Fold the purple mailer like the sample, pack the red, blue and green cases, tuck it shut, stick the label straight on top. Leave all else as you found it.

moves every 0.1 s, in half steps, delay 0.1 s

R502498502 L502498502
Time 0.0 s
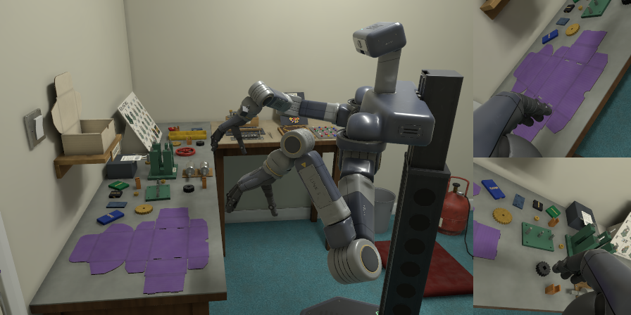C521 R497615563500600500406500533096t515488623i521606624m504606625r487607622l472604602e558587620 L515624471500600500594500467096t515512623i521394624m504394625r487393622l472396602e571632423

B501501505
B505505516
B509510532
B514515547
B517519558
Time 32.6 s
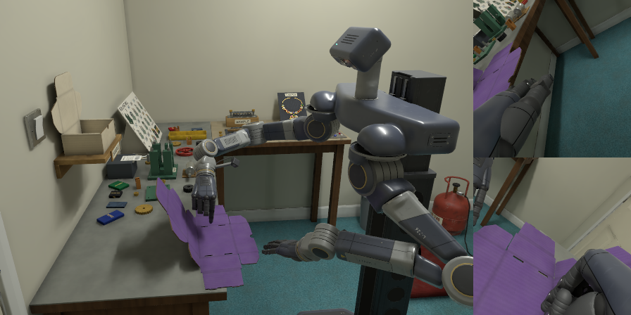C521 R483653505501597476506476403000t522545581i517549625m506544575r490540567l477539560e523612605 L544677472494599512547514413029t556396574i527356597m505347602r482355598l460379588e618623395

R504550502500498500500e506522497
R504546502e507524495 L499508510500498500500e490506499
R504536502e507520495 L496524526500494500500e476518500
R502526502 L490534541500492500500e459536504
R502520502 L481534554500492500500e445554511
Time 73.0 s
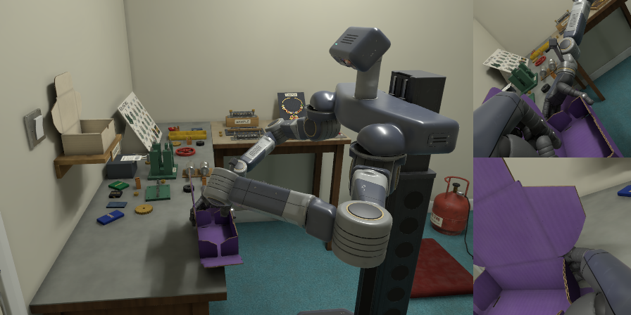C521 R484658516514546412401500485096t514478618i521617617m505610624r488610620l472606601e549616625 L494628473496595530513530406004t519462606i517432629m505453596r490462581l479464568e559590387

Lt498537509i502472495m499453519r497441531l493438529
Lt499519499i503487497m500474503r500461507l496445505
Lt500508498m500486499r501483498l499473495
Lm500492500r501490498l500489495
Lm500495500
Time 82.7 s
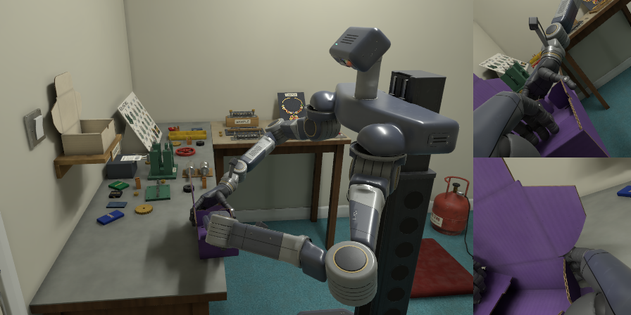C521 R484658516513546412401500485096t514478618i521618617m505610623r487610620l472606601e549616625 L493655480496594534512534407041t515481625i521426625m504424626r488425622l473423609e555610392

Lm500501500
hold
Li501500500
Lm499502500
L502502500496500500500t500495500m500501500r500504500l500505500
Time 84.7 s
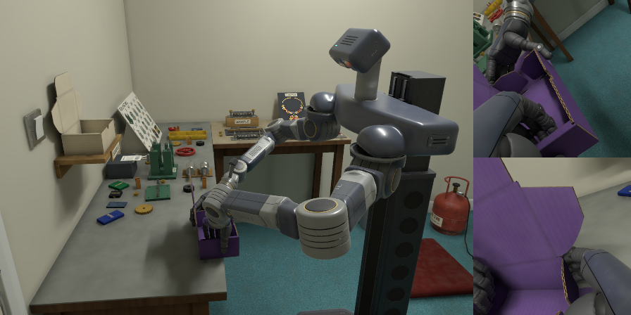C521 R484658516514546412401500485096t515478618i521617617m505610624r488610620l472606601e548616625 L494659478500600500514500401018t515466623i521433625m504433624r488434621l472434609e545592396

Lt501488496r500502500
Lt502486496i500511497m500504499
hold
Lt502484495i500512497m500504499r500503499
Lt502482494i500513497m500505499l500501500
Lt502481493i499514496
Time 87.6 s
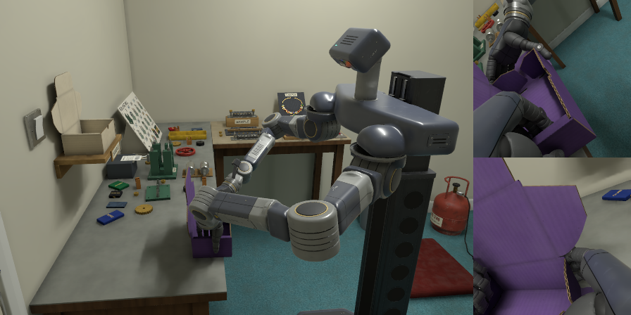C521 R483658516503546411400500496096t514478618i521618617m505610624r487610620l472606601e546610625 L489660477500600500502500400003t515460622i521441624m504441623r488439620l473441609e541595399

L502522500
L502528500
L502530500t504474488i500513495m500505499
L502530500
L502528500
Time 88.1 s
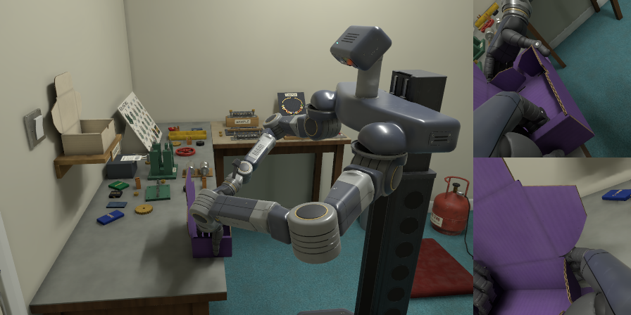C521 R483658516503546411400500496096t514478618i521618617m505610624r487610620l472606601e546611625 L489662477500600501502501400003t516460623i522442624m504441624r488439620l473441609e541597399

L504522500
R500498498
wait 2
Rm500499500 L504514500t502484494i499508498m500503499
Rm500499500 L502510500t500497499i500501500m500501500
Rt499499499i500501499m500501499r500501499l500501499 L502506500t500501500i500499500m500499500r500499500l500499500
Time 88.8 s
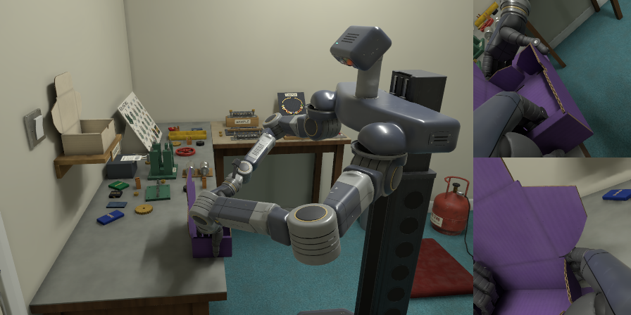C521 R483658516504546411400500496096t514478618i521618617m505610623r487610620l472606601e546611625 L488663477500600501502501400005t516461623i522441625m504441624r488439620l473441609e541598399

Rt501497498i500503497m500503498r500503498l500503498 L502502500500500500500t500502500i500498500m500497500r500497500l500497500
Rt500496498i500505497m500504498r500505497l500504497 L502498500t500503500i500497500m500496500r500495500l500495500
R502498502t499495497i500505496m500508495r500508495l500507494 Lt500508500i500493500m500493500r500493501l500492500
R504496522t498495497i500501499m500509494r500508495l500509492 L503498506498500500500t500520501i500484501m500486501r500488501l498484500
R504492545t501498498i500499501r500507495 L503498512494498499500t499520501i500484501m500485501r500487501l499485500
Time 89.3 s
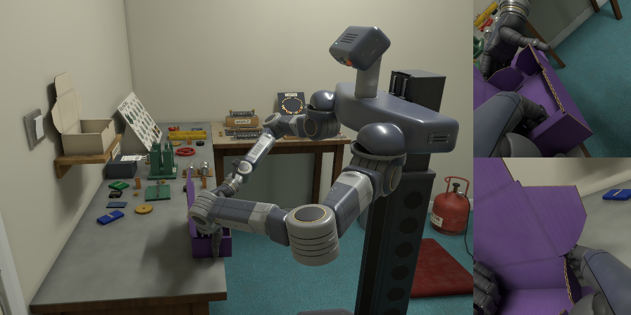C521 R483658518504546411400500496096t513472614i521622613m504618618r487618615l472614595e548611626 L488663478500600500502500400024t516471623i522432625m504432624r488430621l472431609e541598399

R502490558t501501500l500503497 L503498514492498501500i499489501l501489500
R504492565500498502500l500501499 L501500514494498501500i499496500l501494500e483484514
R512494563510492505500t501500500 L501506510496498500500
R521496556519486510500 L501512506496500500500m500499500
R528498545523482514500 L502516502498500500500
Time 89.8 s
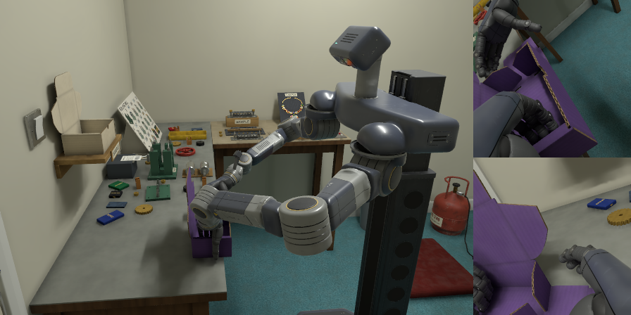C521 R486656534506552415401496490096t515473614i521621615m504621616r487622612l471618591e565614631 L488664481500600495504495400048t515485624i521423625m504421625r488421621l472418609e537595402

R529500537525480516500e527476515 L502522498i500498500
R529502533527480517500e513468511 L502524496i500496501m500499501
R529504531529478515500e517468512 Li500495501m500498501
R529504531529478515500e521472510 Li500493502m500497502
R529502531527480517500e521470508 Li500492502m500496502
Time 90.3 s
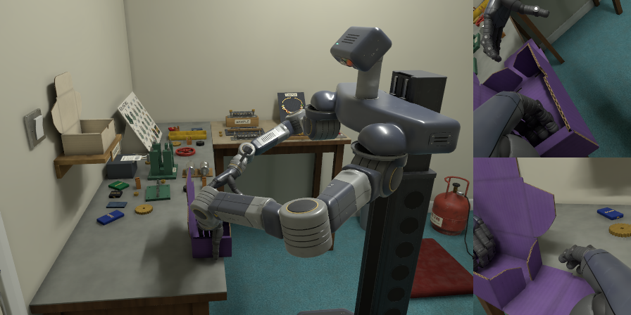C521 R494658544512573433406487469096t515473614i521621615m504621616r487622612l471618591e572607634 L488664482500600497504497400046t515486624i521425624m504423624r488421621l472418609e537596402

R529502531527480517500e523470508
R529502529527478515500 Li500491502m500495502
R529502531527478515500 Li500490501
R531504531527480515500 Li500489501
R531504531527480517500 Lm500495502
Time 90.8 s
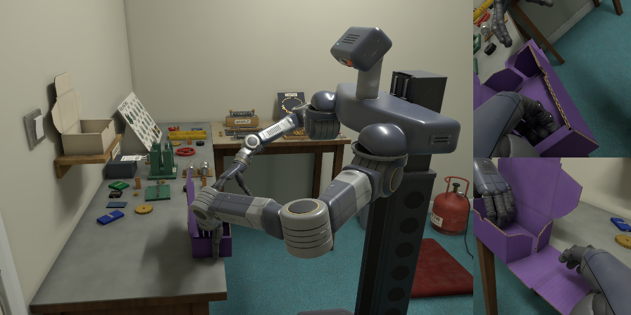C521 R503659554510589455416484448096t515473614i521621615m504621616r487622612l471618591e578599636 L488664481500600497504497400047t515486624i521424625m504422625r488421621l472418609e538596402

R531504531529480517500 Li500488501
R529504529529480515500 Lm500495502
R531504529527478515500e522464500 Li499487501m500494502
R531506531527478515500e526470498
R531506531527480515500e530472497 Li499486500
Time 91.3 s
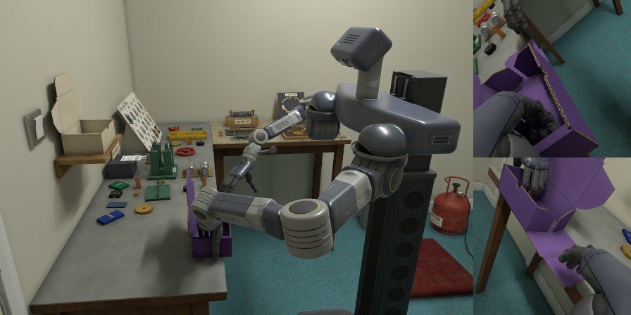C521 R511661563502598482431488429096t515473614i521621615m504621616r487622612l471618591e586591636 L488664481500600497504497400048t515486624i521423625m504421625r488421621l472418609e538596402

R530510527529482517500
R528514523528486519500 Li499486500
R524520518530490519500 Li499486500
R521526514528494519500
R516522505523496516500
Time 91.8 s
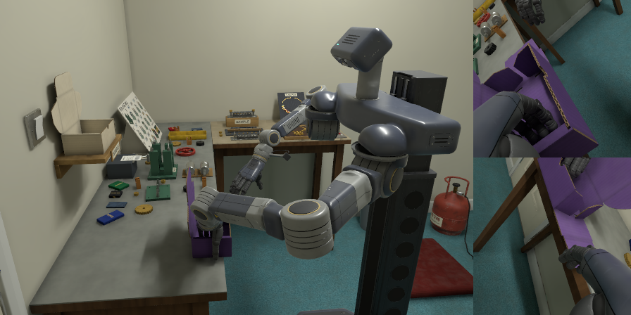C521 R518665570486599508441498419096t515473614i521621615m504621616r487622612l471618591e591582635 L488664481500600498504498400051t515486624i521419625m504421625r488421621l472418609e538597402

R512516503517496512500
R506508505511498507500 Li500492500m500494501
hold
Li500493501
Li500494501m500494502
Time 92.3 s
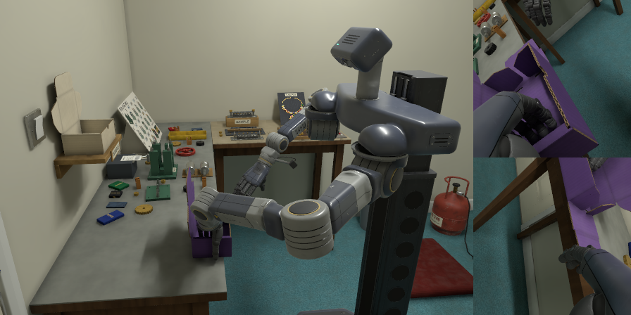C521 R519667571480597516442502418096t515473614i521621615m504621616r487622612l471618591e594586634 L488664481500600498504498400052t515486624i521417625m504420625r488421621l472418609e538597402

Rl500500501 Li500495501
Rt513508504i500503498m500502500
Rt545535505i502510494m500510499r499504499 Li500496500
Rt562566493i504515489m500519495r498509496l497502498
Rt550589472i504512491m500525489r496517490l492504496 Li500496501
Rt508592459i504512489m500521488r496516489l491502497 Li500497501m499495502
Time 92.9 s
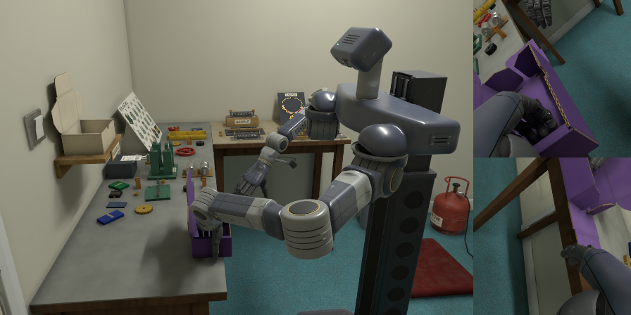C521 R519667571480597516442502418096t560504619i523631609m504632614r486626611l471618591e594586634 L488664481500600498504498400051t515486624i521418625m504420625r488421621l472418609e538597402

Rt481567466i502508492l493501498 Li500497501
Rt474535484l496501497 Li500498500
Rr500503498l498503496
R500504498t489506499
R500522498500504500500r500502498 Li500498501
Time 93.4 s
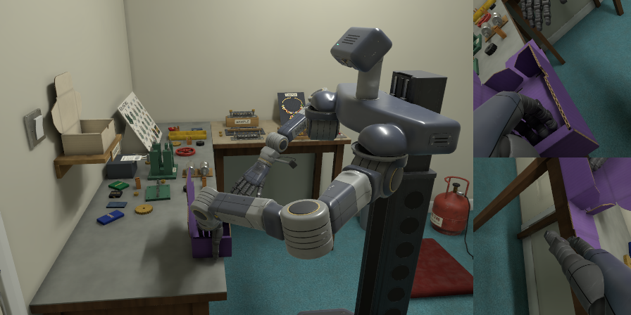C521 R519667571480597516442502418033t562601575i527643597m504654602r482643599l461622586e594586634 L488664481500600498504498400050t515486624i521419625m504421625r488421621l472418609e538597402

R498542496500508500500e504556500 Li500499501e493498505
R488546495500508500500t501500500e486556501
R474538494500506500500t501499500e474554500
R462520494t499500500m500500499 Li501500500m500494501
R458502496t496501500
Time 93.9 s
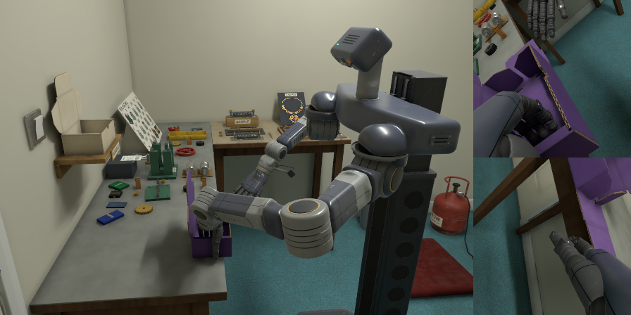C521 R516677570481597517438501422030t558603574i527643597m504653602r483645597l460623585e590600635 L488664481500600498504498400050t515486624i521419626m504421625r488421621l472418609e538596402

R470482499504498502500t494502500
R486464501505496507500t497501500
R494456499503492508500t498501500 Li500500501
R494458497501490508500m500500501 Lm499493502
R489460491495482510500t501500500 Li500501501
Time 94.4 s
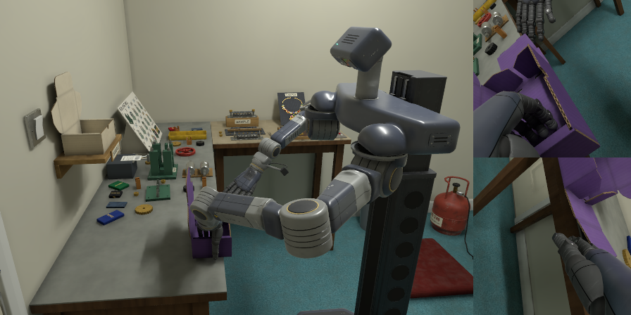C521 R510671570477595519440501420029t553605574i527643597m504653601r482644598l460623585e586595636 L488664482500600498504498400050t515486624i521419625m504421625r488421621l472418609e538596402

R481462484487474509500t503499500e462398496 Li501501501
R476464480487474507500e455412492
R476466474490480503500m500499501e470466495 Li501501501
R481466466490480497500m500502497e488518503
R485466450491478489500e468532503
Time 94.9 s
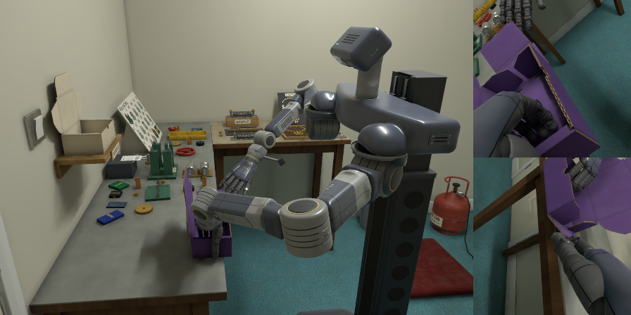C521 R504660565469595505458491410028t555604574i527643597m504651605r482645597l460623585e578579635 L488664482500600498504498400050t515486624i521420626m504420625r488421621l472418609e538596402

R486468434494478479500m500502497e432522498 Li501501500
R493480429497486472500m500503496e411500489
R498498436497496468500e406488479 Lm500494501
R503506452499500472500
R503508466500502478500 Li500502500
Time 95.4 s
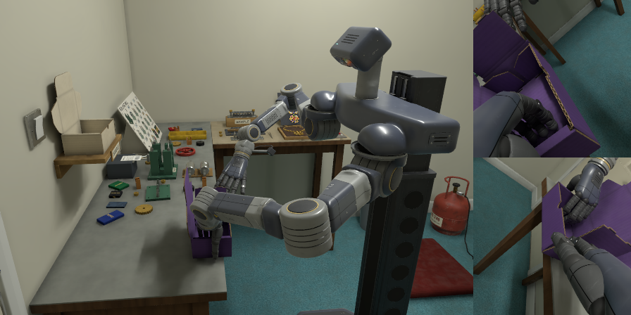C521 R502655550488599497468493405029t555604574i527643597m504653601r482645597l460623585e560580633 L488664482500600498504498400050t515486624i521420625m504420625r488421621l472418609e538596402

R504504480499502488500m502501499
hold
R495502512500496502500m503501500 Li500498501
R488502537497490506500 Li501497501
R481504571493488507500m503501498e560560520
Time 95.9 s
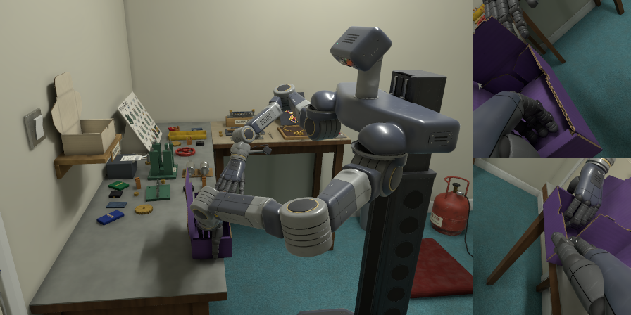C521 R503656547497600494467493406029t555604574i527643597m503653602r482645597l460623585e556582632 L488664482500600498504498400049t515486624i521423625m504420625r488421621l472418609e537596402

R477508594485486507500m502501498e571578517 Li500497501
R471506596482484504500m501502497e550578507 Lm499496502
R468498583480480502500m499500500e514562497
R461474551478478500500e477538492 Li501496501m500497502
R458450516476476500500e447520487
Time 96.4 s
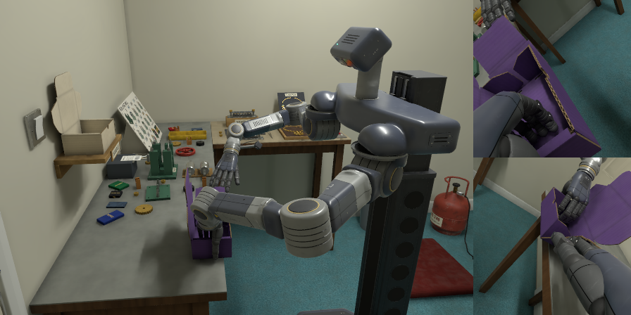C521 R495656570494597477483476404030t555604574i527643597m505654601r482645597l460623585e568602634 L488664482500600498504498400049t515486624i521423625m504419625r488421621l472418609e538596402

R464446497480478500500e443508487
R472458495486482501500e457498490 Li501495501
R484478496492490499500e473496493
R494492497e488498497 Li501494501m499497502
Re500500500 Lm499498502
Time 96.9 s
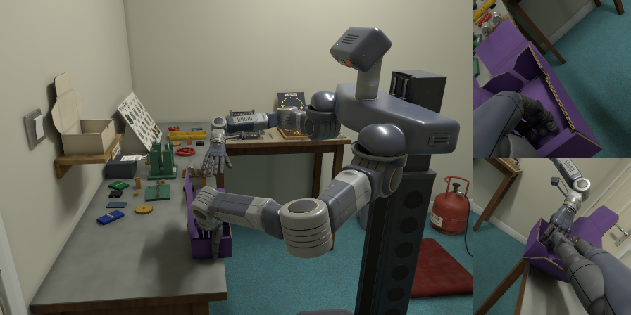C521 R488645569499592462498462408029t555604574i527643597m505654601r482645597l460623585e558603632 L488664482500600498504498400049t515486624i521423625m504419625r488421621l472418609e538596402

Li500493501
hold
R500500500t507495503i499497504m499499502 Li501492501
Rt522473517i498488513m499490510r501496504l500499501 Li501492501m500499502
Rt518444535i496474522m499478517r502488511l503495506
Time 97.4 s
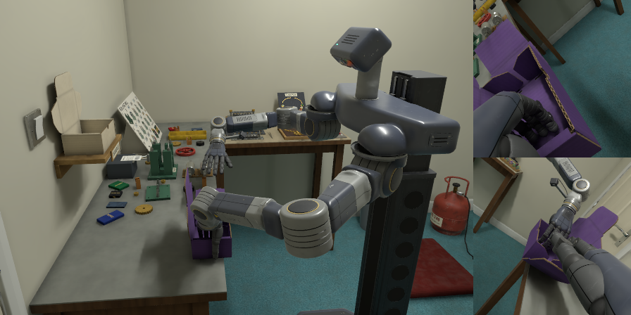C521 R488645569499593462498462407033t565597579i526639602m504651605r483644598l460623585e558603632 L488664481500600498504498400049t515486624i521423626m504419625r488421621l472418609e538596402

Rt488418545i496472520m500463519r504472520l507488513 Li501491501
Rt443410533i497481512m500465513r504475516l509486514
Ri498486507m500477506r503478511l508487511 Li501490500m500500502
Rt463469501m500490502r501487506l505493505
Rt487488497l502496503
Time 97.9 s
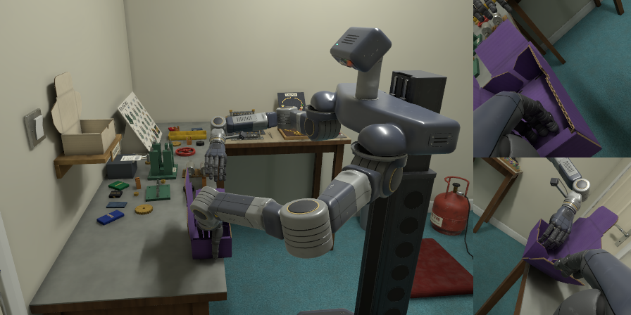C521 R488645569499593462498462407096t521492625i521607624m504608625r487610620l471605601e558603632 L488664482500600498504498400050t515486624i521421626m504420626r488421621l472418609e538596402

Rt495496498 Li500491500
Rr500499500
Rt498503501i500495501m500497500r500497500l501498501 Li500493500
R493512493494496499500t499511501i500485501m500489500r500489500l501492504 Li500494500m500500501
R485526487486492501500t500517501i500485501m500488500r500489500 Li500495500
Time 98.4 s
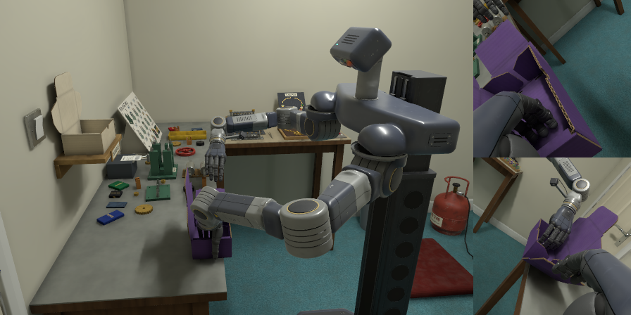C521 R487646569500592461499461408093t515493624i521599625m504602626r487603622l472601604e557604631 L488664482499600498504498400052t515486624i521418625m504420625r488421621l472418609e538596402

R487540473480492500500t500513500i500488500m500489500r500489500l500494503 Li500496500
R492548457476494500500t500511500i500488500m500488500r500489500l500494503e483582468 Li500497500
R497534445476496500500t500514500i500488500m500488500r500489500l500493503e489574469
R500512438482496500500t500513500i500489500m500488500r500489500l500490502e488544477 Li500498501m500500502
R502494436488496501500t500504500i500495500m500488500r500488500l500488501e485522485 Lm500500502
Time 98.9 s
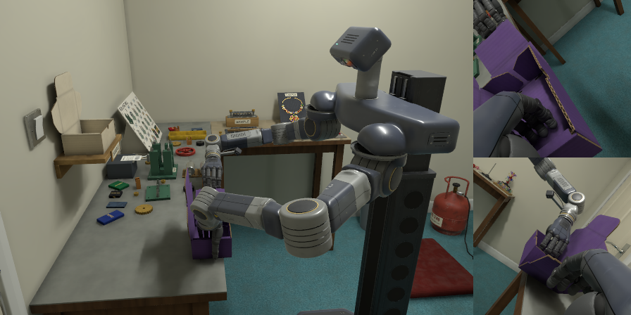C521 R485654558502583444503444417054t515513625i521579625m504584626r487586622l472591609e553619626 L488664482500600498504498400051t515486624i521418625m504420625r488421621l472418609e538596402

R502482434490496499500t500502500i500496500m500495500r500495500l500489500e483514486 Li500499501
R502478438490496499500t500502500i500498500m500496500r500495500l500497500e481510486
R504480440492496499500l500497500e484518482 Li500499500
R503482442492498499500i500498500m500498500e488530477 Li500500501
R503482442492498499500t500508499i500495499m500497499 Li499500500
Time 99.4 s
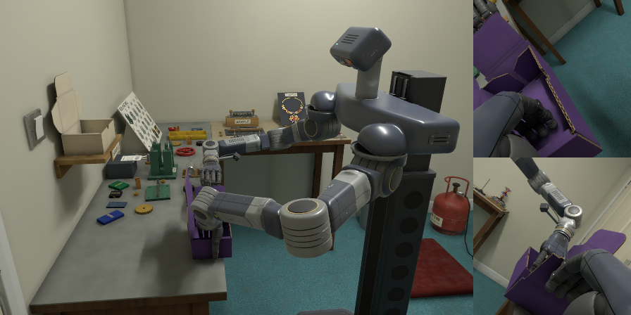C521 R486649540505577436506436423041t515519624i521574625m504575625r487576622l472578609e548625620 L488664482500600498504498400051t515486624i521419626m504421626r488421621l472418609e538596402

R501486444494498499500t500501500i500501500m500500499 Li500501500
R503492448494498499500i500502500m500501500
R503498452
R504502454m500502501e487504491 Li500501500m500499501
R504508456504500500500 Lt501500501i500502500
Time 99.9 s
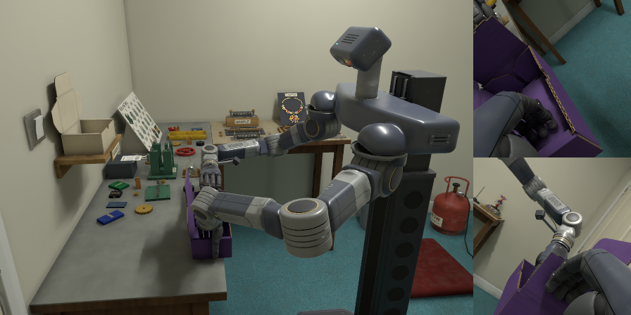C521 R487647526507574433507433426039t515520624i521573625m504574625r487576622l472577609e544629616 L488664482500600498504498400051t515486624i521419625m504421625r488421621l472418609e538596402

R502516460508500501500
R499520464514500501500 Lm501498501
R499520468520502504500i500502501 Lt500499500i500502501
R498518474526500504500i500501500m499503501 Li500503501
R498516482532500503500e464446503 Li499503501
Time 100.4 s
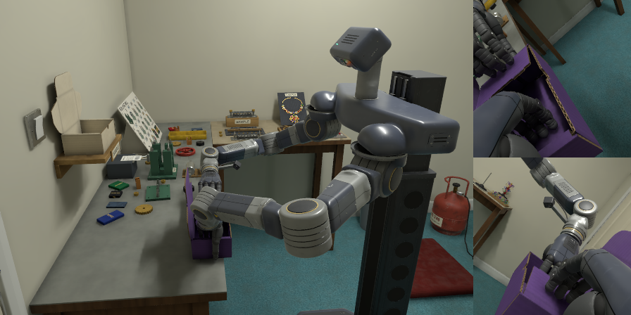C521 R487651518505582442508442419039t515520624i521575626m504574625r487576622l472577609e540627614 L488664482500600498504498400051t515486625i521419625m504421625r488421621l472418609e538596402

R497512486536500503500e460434502 Li499504500m500498501
R499512488536502503500e460434498
R499510490530500503500 Li500505500
R499506492522500502500m500499500
R501504494512500501500i500499500
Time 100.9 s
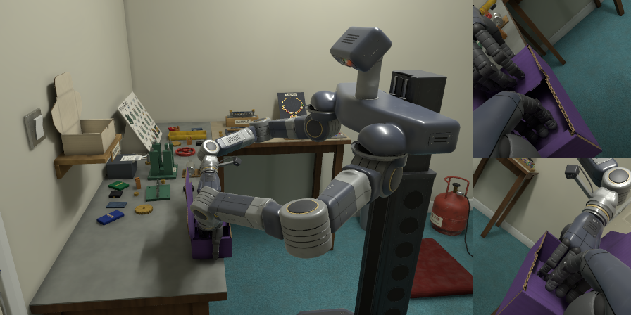C521 R486655516503596470509470405041t515520624i521575625m503576625r487576622l472577609e529609613 L488664482500600498504498400051t515486625i521419625m504421625r488421621l472418609e538596402

Rm501498500 Lt500499499i500506500
hold
R500502500 Lm500497501
R500502500502500500500t500503500m500499500r500497500l500498500
R500508498512500501500t500505500i500501500r500494500l500496500 Lt499499500i500507501
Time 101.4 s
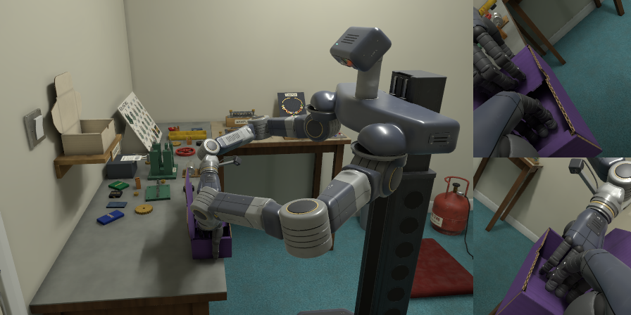C521 R486655516502596472509472404041t515520624i521574625m504576626r487575622l472577609e528609613 L488664482500600498504498400051t515486624i521419625m504421625r488421621l472418609e538596402

R498514498524500502500t500505500l500496500
R498516496530500503500t500506499i500496500m500497500l500496500 Li500507500
R498514496532500503500i500494499m500497499e463442468 Li500507500m500497501
R500512498532500503500t500505499i500494499m500496499r500498499l500497500e467440469
R500510500528500503500t500505499r500498499e471450467
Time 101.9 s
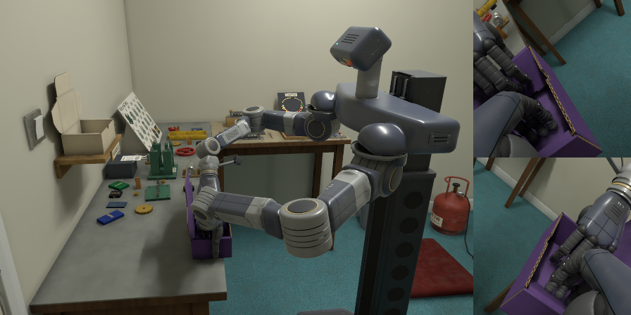C521 R486658517500600498510499400031t515526624i521571625m504572625r488570622l472571609e520595607 L488664482500600498504498400051t515486624i521420626m504421625r488421621l472418609e538596402

R500508502518500502500 Li500508499
R499504506506500501500t500504499i500497500m500499500l500499500
R499502510496500500500t500505499i500497500m500499500
R499500510492500499500t500505499m500498500l500499500 Lt500498501i501509500
R499500508492500499500i500496500l501498500
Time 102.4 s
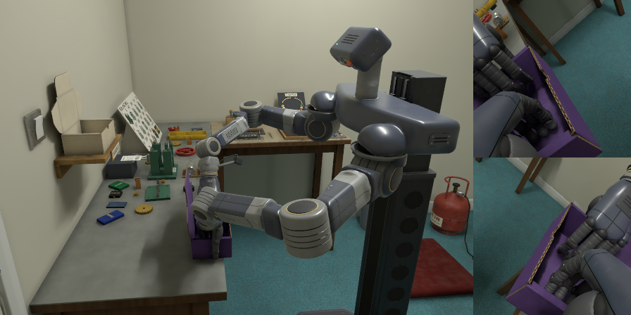C521 R485659518499600503510503401024t515532623i521570625m504570625r488568621l472569609e520593607 L488664482500600498504498400051t515486624i521420625m504421625r488421621l472418609e538596402

R501498506494500499500t500503500m500498500
R502498504496500500500i500495500m500498500l500498500
Rt500504500i500494499m500497500 Li500510499
R500500502t501505498i500493498m500496499l500498500 Lt501498499
Rt501506498i499492498m500495499l500498500 Lm499498501
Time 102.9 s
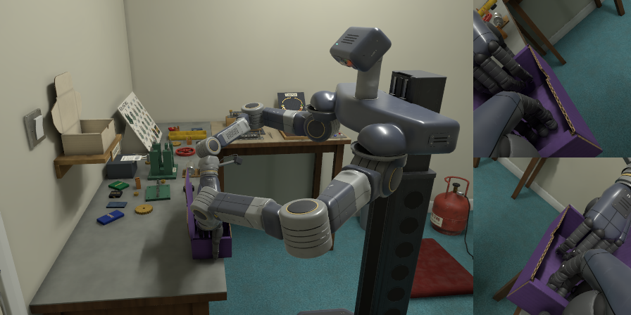C521 R486659519499600500510500400019t516535623i521569625m504569625r488568621l472567609e521595608 L488664482500600498504498400051t515486625i521419625m504421625r488421621l472418609e538596402

Rt501507498i499491498m500495499l500498500
Rt501508498m500495499r500499500 Li500511500
Rt501509498i500490498
Rt501510497i500489498m500494499l500499500 Lm499497502
Rt501512496i500488497m500493498r500499500
Rt501513496i499487497l500499500 Li501511499
Rt501514495m501492498r500498500
Rt501515494i499486496 Lm499497501
Rt502517494i500486496 Li500509499
